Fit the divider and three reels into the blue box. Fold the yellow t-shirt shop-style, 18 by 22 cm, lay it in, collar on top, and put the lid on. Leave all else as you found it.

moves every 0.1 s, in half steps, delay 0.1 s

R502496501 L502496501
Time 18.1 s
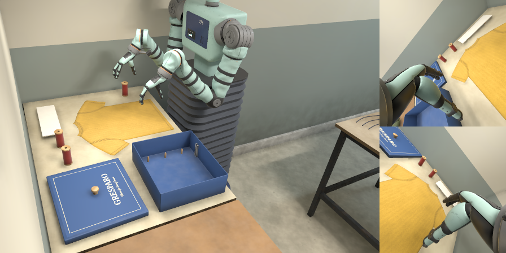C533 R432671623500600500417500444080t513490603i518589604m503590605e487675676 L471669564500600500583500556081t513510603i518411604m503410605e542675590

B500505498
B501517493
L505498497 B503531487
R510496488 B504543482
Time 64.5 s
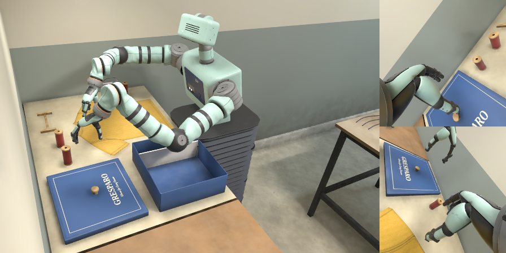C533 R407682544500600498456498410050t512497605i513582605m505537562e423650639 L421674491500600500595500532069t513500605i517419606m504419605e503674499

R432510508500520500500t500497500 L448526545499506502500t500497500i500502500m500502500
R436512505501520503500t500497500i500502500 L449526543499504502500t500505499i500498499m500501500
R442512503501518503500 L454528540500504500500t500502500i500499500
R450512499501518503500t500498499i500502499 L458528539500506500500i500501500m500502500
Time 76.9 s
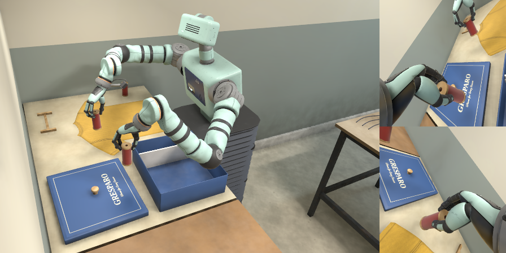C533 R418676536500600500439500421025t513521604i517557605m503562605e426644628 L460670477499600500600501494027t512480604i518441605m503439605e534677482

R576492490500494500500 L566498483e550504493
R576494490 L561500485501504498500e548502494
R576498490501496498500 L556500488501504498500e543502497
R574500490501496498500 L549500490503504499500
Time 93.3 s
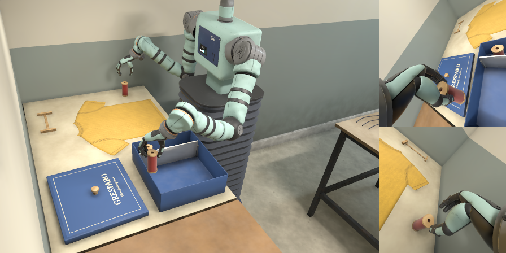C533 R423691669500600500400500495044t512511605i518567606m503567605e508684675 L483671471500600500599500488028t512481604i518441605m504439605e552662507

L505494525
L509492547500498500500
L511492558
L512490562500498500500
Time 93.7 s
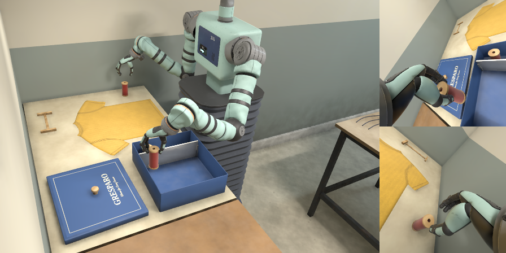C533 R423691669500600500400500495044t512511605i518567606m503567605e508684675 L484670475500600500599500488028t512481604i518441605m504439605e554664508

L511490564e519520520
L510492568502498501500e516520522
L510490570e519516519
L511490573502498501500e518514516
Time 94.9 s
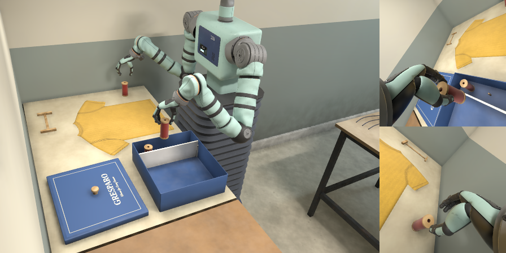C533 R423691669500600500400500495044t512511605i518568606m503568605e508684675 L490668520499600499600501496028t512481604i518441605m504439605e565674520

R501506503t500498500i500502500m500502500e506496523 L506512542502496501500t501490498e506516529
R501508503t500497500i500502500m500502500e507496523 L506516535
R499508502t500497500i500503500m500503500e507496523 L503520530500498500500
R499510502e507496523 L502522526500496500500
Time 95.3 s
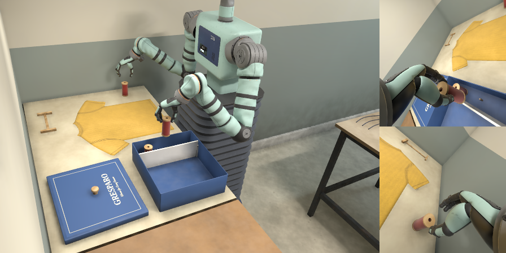C533 R423693670500600500400500495049t512508605i518570606m503570605e509684680 L491671528498600500600501498028t513481605i518441605m504439605e567678527

R499514502t500498500e509496524 L504528520
R500514500e509496524 L503530516
R502516501e510496522 L503532511
R501518503e509496519 L503536509
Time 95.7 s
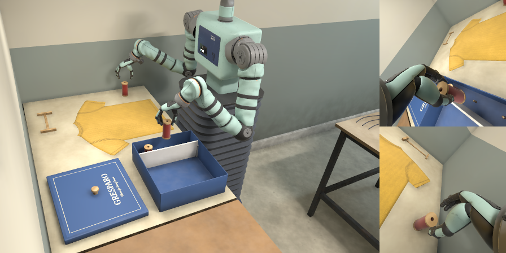C533 R423697670500600500400500495053t512506605i518572606m503572605e511682685 L491678533499600500600501500028t513481605i518441605m504439605e570681535

R499518502e508496513 L502536507
R500518500499500502500e509498505 L501536504
R500518500 L501536503
R502518501 L502534501
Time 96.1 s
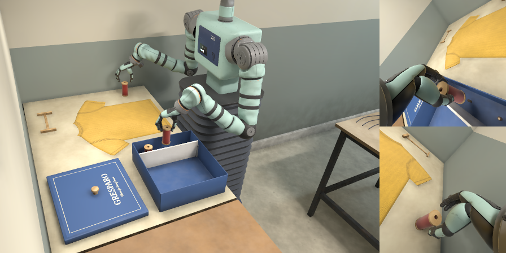C533 R422702670500600500400500495053t512506605i518572606m503572605e512682687 L491687534499600500600501500028t513481605i518441605m504439605e575682540

R502516501 L502532501
R500516500 L502532501
R500514500 L502528501
R502510501 L502524501
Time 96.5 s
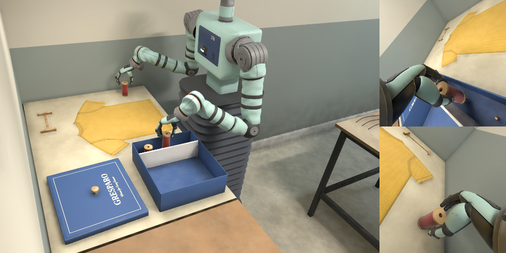C533 R422706670500600500400500494053t512506605i518572606m503572605e514682688 L491695534499600500600501500028t513481605i518441605m504439605e579683543

R503504499 L500512500
hold
R500498500
hold
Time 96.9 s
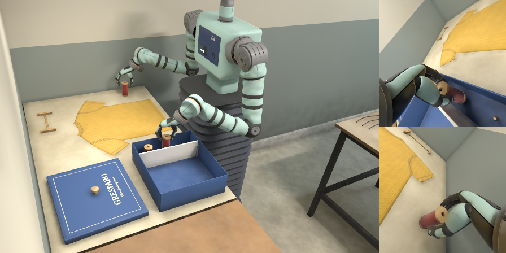C533 R422707670500600500400500495053t512506605i518572606m503572605e515682688 L491698534499600500600501500028t513481605i518441605m504439605e581683544

L502498501
hold
hold
R501496498
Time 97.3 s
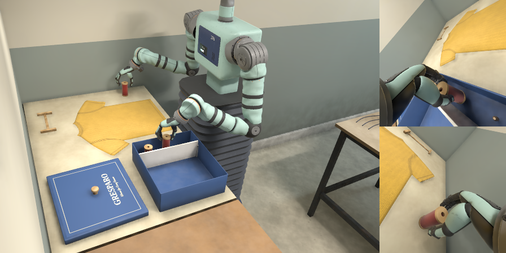C533 R422707670500600500400500494053t512506605i518572606m503572605e515682688 L491698534499600500600501500028t513481605i518441605m504439605e581683544

hold
hold
hold
R502496501
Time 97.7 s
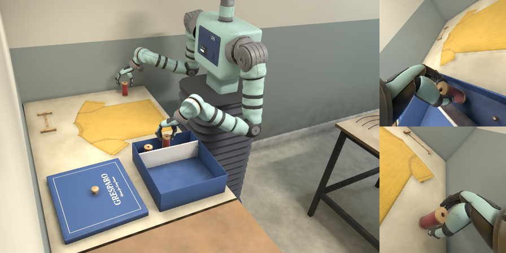C533 R422707670500600500400500494053t512506605i518572606m503572605e514682687 L491698534499600500600501500028t513481605i518441605m504439605e581683544

L501498498
L501500498499500502500
hold
L503500499
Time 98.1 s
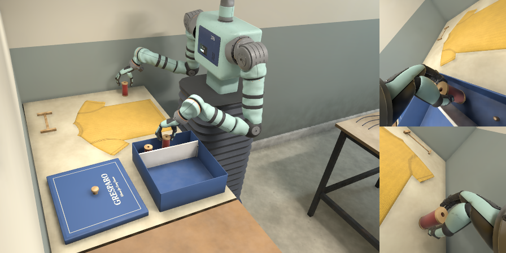C533 R422707670500600500400500494053t512506605i518572606m503572605e515682687 L491698534498600500600502500028t513481605i518441605m504439605e581683544

L503504499
L500506500
L500506500
L502506501
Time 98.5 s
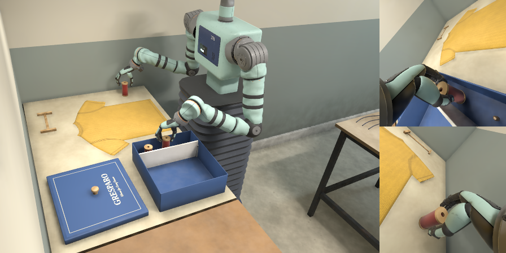C533 R422707670500600500400500494053t512506605i518572606m503572605e514682688 L491700534498600500600502500028t513481605i518441605m504439605e582682544

L502506501
L500506500
L500506500
L502506501
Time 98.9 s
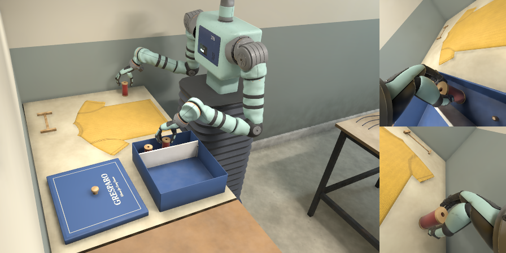C533 R422707670500600500400500494053t512506605i518572606m503572605e514682688 L491702534498600500600502500028t513481605i518441605m504439605e582682544

L502506501
L500506500
L500506500
L503506499
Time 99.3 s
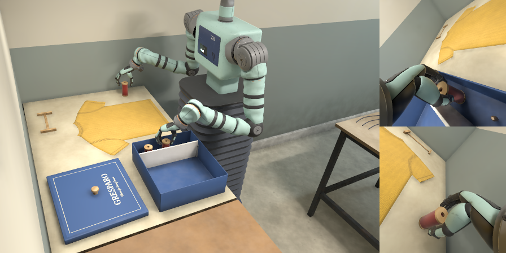C533 R422707670500600500400500494053t512506605i518572606m503572605e514682688 L491704534498600500600502500028t513481605i518441605m504439605e583682545

L503506499
L500508500
L500508500
hold
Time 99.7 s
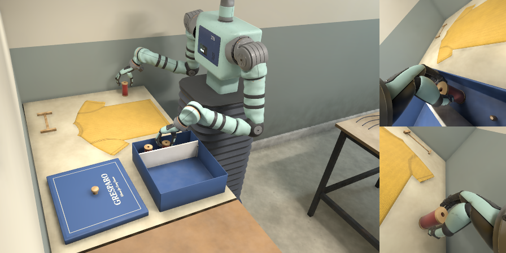C533 R422707670500600500400500494053t512506605i518572606m503572605e514682688 L491706534498600500600502500028t513481605i518441605m504439605e584682545

L502500501
hold
Lt502491498
hold
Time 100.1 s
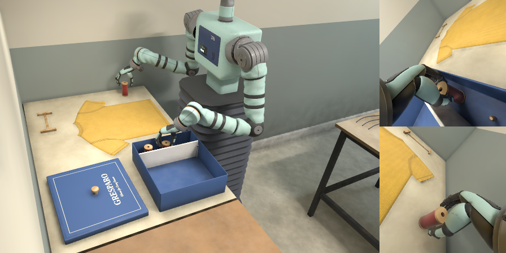C533 R422707670500600500400500494053t512506605i518572606m503572605e514682688 L491706534498600500600502500028t513481604i518441605m504439605e584682545

Rt500501500 Lt501495499i499502499m500502499
Rt501506500i499497500m500498500 L503498499t499500500i500501500m500500501
Rt500502500i500499500 Lt499501500i500499500m500499500
Rt500502500i500499500
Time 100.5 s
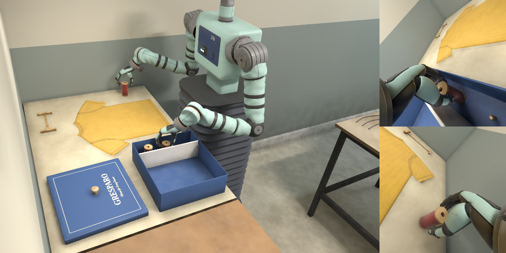C533 R422707670500600500400500494051t512508605i518571606m503572605e514682688 L491706534498600500600502500029t513481604i517441605m504438605e584682545

Rt500506500i500496500m500497500
Rt500502500m500497500 L501498498t500501500i500499500m500499500
R501498498t500503500i500498500m500498500 Lt500502500i500498500m500498500
Rt500499500i500499500m500499500
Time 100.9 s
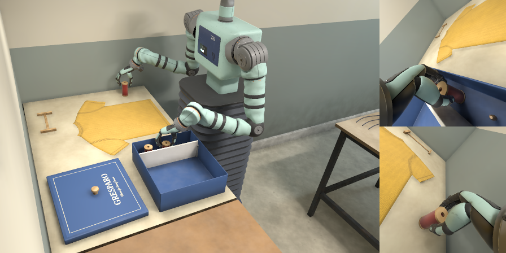C533 R422707670500600500400500494043t513512605i518567606m503568605e514682688 L491707534498600500600502500032t513483605i518439605m504437605e584682545

Lt500501500m500499500
R502498501t500502500i500497500m500497500 Lt500502500i500498500m500499500
Ri500498500m500499500 Lt500502500i500497500
Rt500507499i500495499m500498499 L503498499i500498500
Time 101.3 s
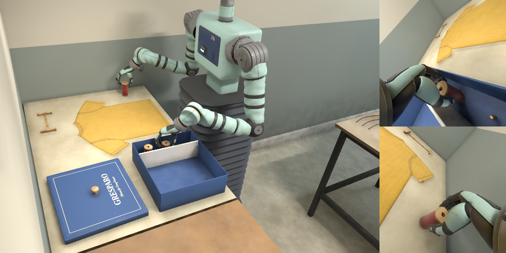C533 R422707670500600500400500494040t513513605i518566606m503566605e515682687 L491707534498600500600502500036t513485604i518437605m503436605e584682545

Rt500501500i500498500m500499500
Ri500499500m500498500
Rt500499500 Lt500502500i500498500m500498500
Rt500503500i500498500m500499500
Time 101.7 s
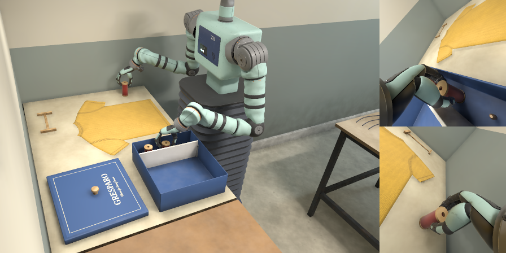C533 R422707670500600500400500494036t513515605i518563605m503565605e515682687 L491707533498600500600502500038t513486604i518436605m503435605e584682545

Rt500507499i500495499m500499500 L501496498t500502500
Rt500501500i500499500
Rt500499500i500501500m500499500
Rm500498500
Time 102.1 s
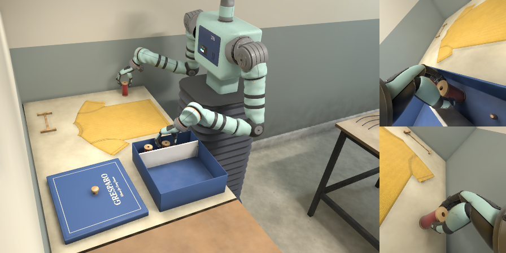C533 R422707670500600500400500494033t513517604i518562605m503564605e515682687 L491706533498600500600502500042t512488604i518434605m503433605e584682545

Rt500503500i500497500m500499500
Rt501508499i500494499m500499500
Rt501510499i500493499m500498500
Rt500508499i500495499m500499500 L502496501
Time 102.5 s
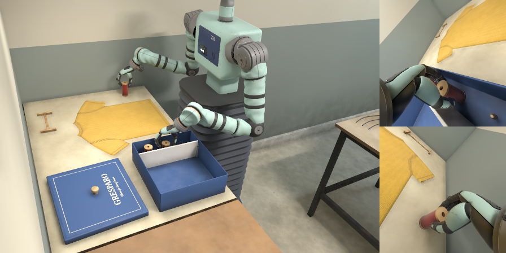C533 R422707670500600500400500494031t513518604i518561605m503562605e515682687 L491706533498600500600502500042t512488604i518434605m503433605e584682545

Rt500508499i500493499m500497500 L502488501
Rt501508498m500497499 L502480501e493502502
Rt501509498 L500476500e491502501
Ri499493499 L500476500t500501500i500499500
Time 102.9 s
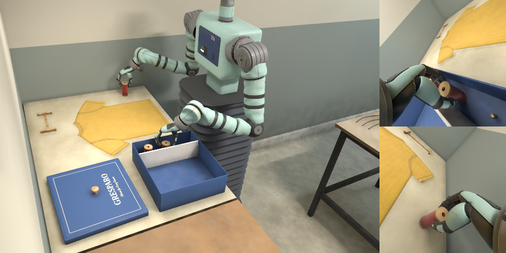C533 R422707670500600500400500494029t512519604i518561605m503561605e515682687 L491704533498600500600502500042t512488604i518434605m503433605e584682545

L500474500
L501474498
Rt501510498 L501476498
L502476501m500499500
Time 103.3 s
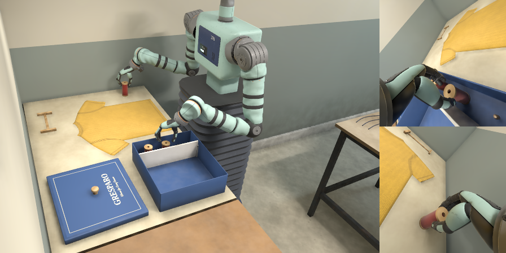C533 R422707670500600500400500494029t512519604i518561606m503561605e515682687 L491699533498600500600502500043t512488604i518433605m503433605e582682544

L502476501
L500476500
L500484500
hold
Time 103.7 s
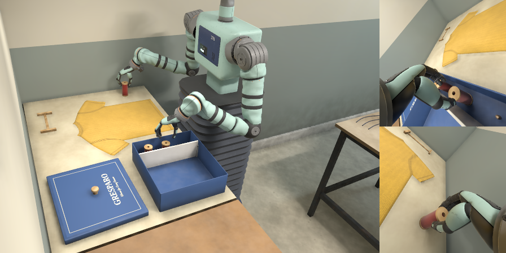C533 R422707670500600500400500494029t512519604i518561606m503561605e515682687 L491694533498600500600502500043t512489604i518433605m503432605e580682542

hold
hold
hold
L501498498
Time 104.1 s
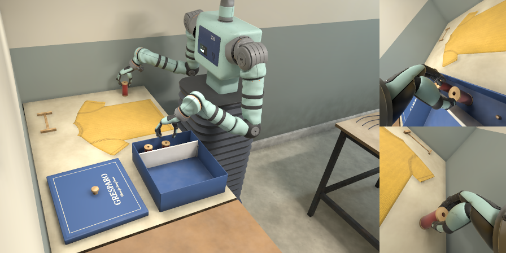C533 R422707670500600500400500494029t512519604i518561606m503561605e515682687 L491694533498600500600502500043t512489604i518433605m503432605e580682542

hold
hold
hold
R501486498500498500500 L501488498
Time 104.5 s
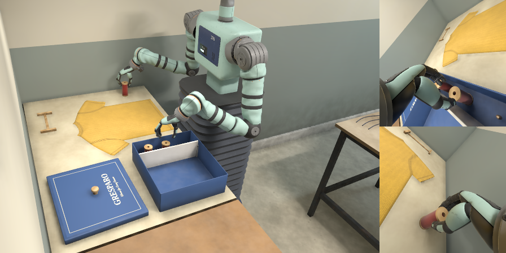C533 R422707670500600500400500494029t512519604i518561606m503561605e515682687 L491694533498600500600502500043t512489604i518433605m503432605e580682542

R501472496500496500500 L501478496
R500468494500494500500 L502472492
R499466491500492500500 L502470488
R500464487500492500500 L502468482e483496480
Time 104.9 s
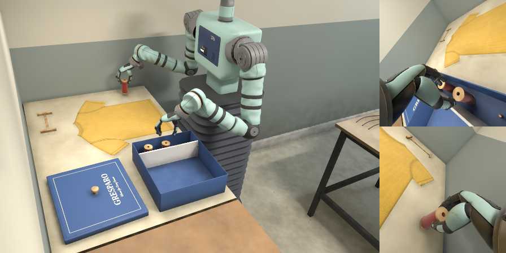C533 R422702669500600500400500491029t512519604i518561606m503561605e513682688 L491690532498600500600502500043t512489604i518433605m503432605e578682540

R499464483500492500500 L501466475e481494475
R498464479500492500500 L500466466501502498500e483490466
R498464472500492500500 L500466458e485486460
R498464466500490500500 L501468450
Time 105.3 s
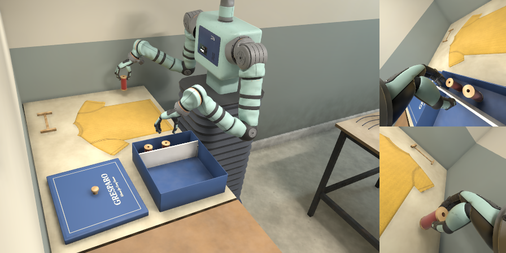C533 R422696665500600500401500485029t512519604i518561606m503561605e509682688 L491684527498600500600502499043t512489604i518433605m503432605e575680534

R500464460500490500500 L501470442
R500464454498490499500 L501468435
R499466449498488499500 L500470431
R499466443500488500500 L498472426500502500500e486476458
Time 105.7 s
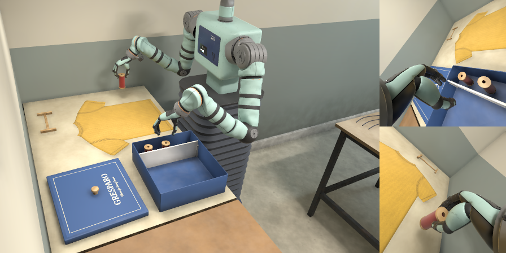C533 R421688655500600500403500477029t512519604i518561606m503561605e502682684 L491676512499600500600501499043t512489604i518433605m503432605e572676523

R503468438500488500500 L498474424e483478461
R505470430500488500500 L497478424e487476462
R506470426500488500500 L497480424e483474466
R510472421498486499500e462492475 L497482428498500499500e482474471
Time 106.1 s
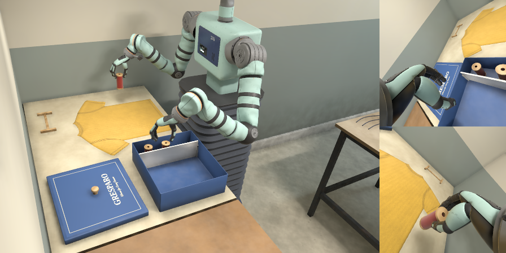C533 R421681640500600500405500468029t512519604i518561606m503561605e495682676 L490672495499600501600501498043t512489604i518433605m503432605e569670514

R513476416498486499500e463490478 L495484434e479476473
R516478415498486499500e462490474 L494484439e478478476
R519478412498486499500e461488471 L492486445e477480478
R524480409500486500500e466490460 L492490451500500500500e478482483
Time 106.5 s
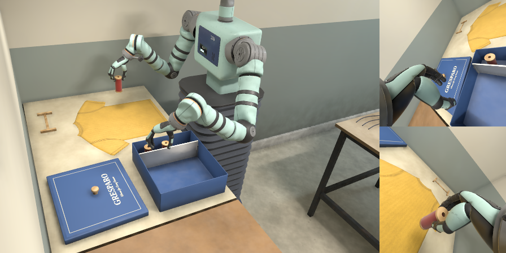C533 R424676621500600500409500458029t512519604i518561606m503561605e487680670 L488669480500600501600500498043t512489604i518433605m503432605e565665508

R529482406500486500500e465486464 L493492460
R533484406498486499500e467484465 L494492467498500499500
R537488407498486499500e466482467 L496492474
R543490409498486499500e461478469 L498494487
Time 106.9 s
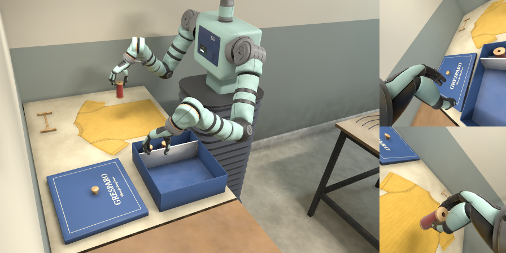C533 R429674602500600500413500450029t512519604i518561606m503561605e479677661 L487668471500600501600500497043t512489604i518433605m503432605e560661504

R546490412498486499500e462476467
R552492414496486499500e463474465
R556494415496486499500e463470463
R560496420498486499500e468470461
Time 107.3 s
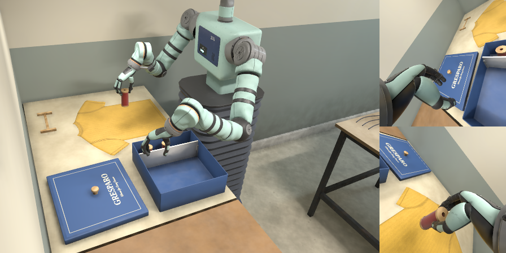C533 R439672581499600500419500441029t512519604i518561606m503561605e471672653 L486667469500600501600500497043t512489604i518433605m503432605e559660503

R563498425499486497500e471468459
R566500430499486497500e473466458
R566500435498486499500e469460459
R568500442496486499500e462450461
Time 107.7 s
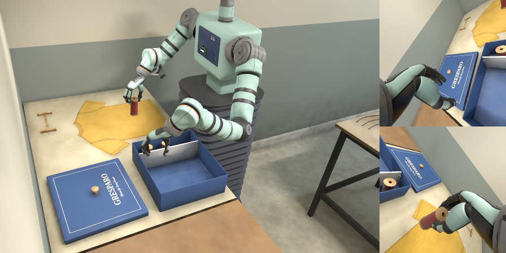C533 R455673561499600500427500432029t512519604i518561606m503561605e464665644 L486667469500600500600500497043t512489604i518433605m503432605e559660503

R570502449497488497500e464446460
R571504455499488497500e482456457
R569504461499488497500e505480456
R569504465499488497500
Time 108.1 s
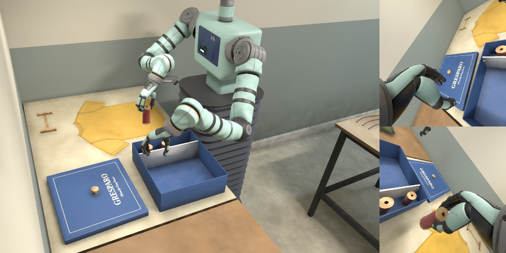C533 R468674551499600500432499426029t512519604i518561606m503561605e458655634 L486667469500600500600500497043t512489604i518433605m503432605e559660503

R570506471499488497500
R568506477498488499500
R564508482498488499500
R560508487500490500500
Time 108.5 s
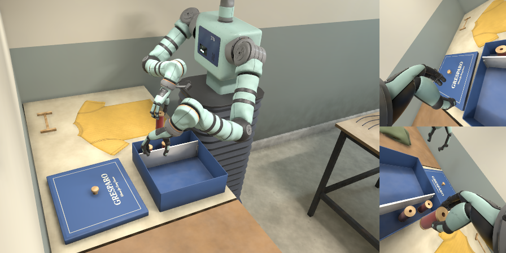C533 R483676543500600499439499421029t512519604i518561606m503561605e464655626 L486667469500600500600500497043t512489604i518433605m503432605e559660503

R557508493500492500500e522500477
R556506496498492499500e508490481
R552506500499490497500e498480480
R547508502501492498500e496476480
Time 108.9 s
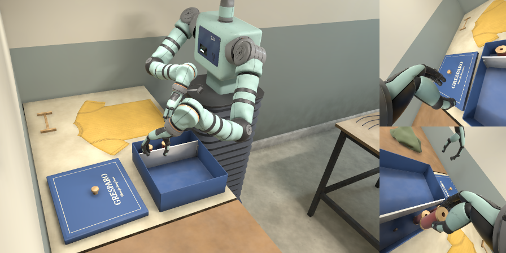C533 R498679540500600499446499416029t512519604i518561606m503561605e468655621 L486667469500600501600500497043t512489604i518433605m503432605e559660503

R542508505500494500500e496474480
R539506508500492500500e493474481
R535504509e493476481
R521502507501496498500e497484489
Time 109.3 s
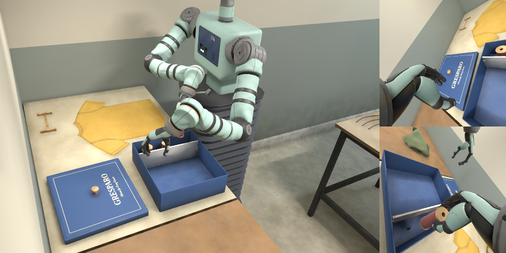C533 R507681541500600499451499413029t512519604i518561606m503561605e467649616 L486667469500600501600500497043t512489604i518433605m503432605e559660503

hold
hold
hold
Rt502510498i499492498
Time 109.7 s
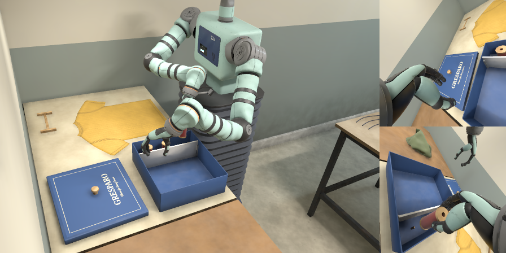C533 R509681541501600499452500412029t512519604i518561606m503561605e467647615 L486667469500600501600500497043t512489604i518433605m503432605e559660503

hold
hold
R501496504 L501494504
hold
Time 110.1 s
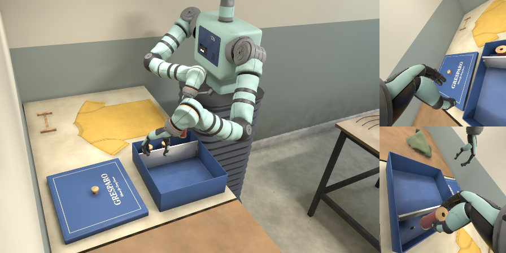C533 R508681541501600500452500412029t513519604i517560605m503561605e467647615 L486667469500600501600500497043t512489604i518433605m503432605e559660503

hold
hold
R501504503e497494497
R503512503e495490496
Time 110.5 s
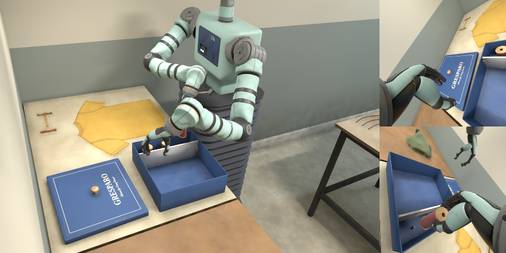C533 R508682542501600499452500412029t513519604i517560605m503561605e467647615 L486667469500600500600500497043t512489604i518433605m503432605e559660503

R503516505e495490496
R501518504e495490496
R501522503e499496497
R503526503t500510498m501498500e497492495
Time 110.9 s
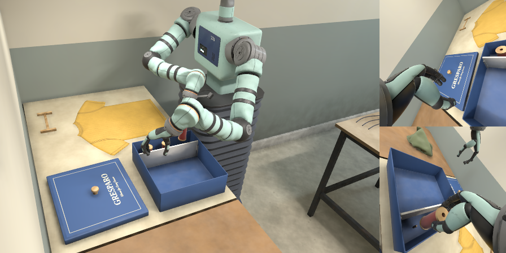C533 R509686542501600500452500412029t513519604i517560605m503561605e465645615 L486667469500600501600500497043t512489604i518433605m503432605e559660503

R503528503e496484492
R501528503e499492496
R501528504e502504501
R501526504e504510501
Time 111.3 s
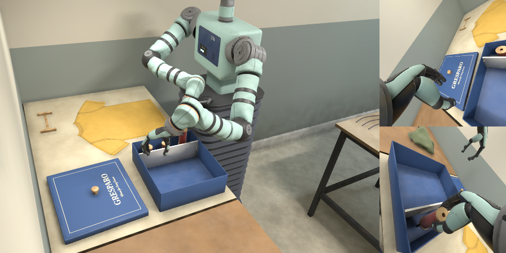C533 R509692542501600500452500412029t512519604i517560605m504561605e465643614 L486667469500600500600500497043t512489604i518433605m503432605e559660503

R501520503e506508502
R501516503e506506502
R501508503
hold
